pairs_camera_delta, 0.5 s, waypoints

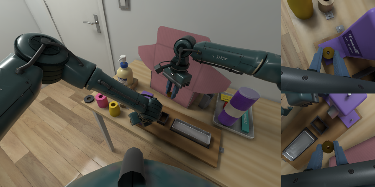R 135 0 540, -7 76 65, -49 -59 64, 26. L -8 118 578, -20 31 93, 91 -29 29, 25. Base. Head -3 44. Camera 534, 0 -72 -70

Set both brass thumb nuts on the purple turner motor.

R: position x=-44 y=+26 z=+85 rotation rx=-3.7 ry=-23.0 rz=-15.3 grip=-26 | L: position x=+0 y=+1 z=+2 rotation rx=-0.1 ry=+0.1 rz=+0.0 grip=-25 | base forward=+0 left=+0 turn_left=+0.0
